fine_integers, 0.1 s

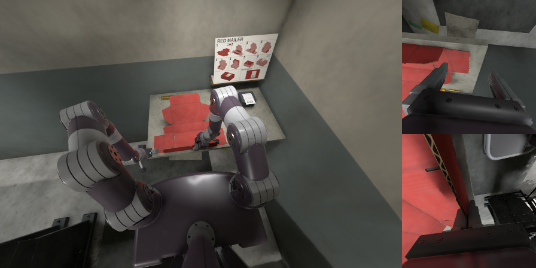R 394 -27 37, 2 49 -87, -100 0 -2, 7. L 391 266 80, 52 -7 -85, 12 99 -1, 94. Base. Camera 10 -9 858, 50 -7 -86, -14 -99 0
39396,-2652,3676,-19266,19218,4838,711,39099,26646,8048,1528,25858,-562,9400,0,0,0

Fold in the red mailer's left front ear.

39356,-2632,3641,-19267,19220,4904,0,35965,26051,5358,415,26145,-221,9400,11,-5,3
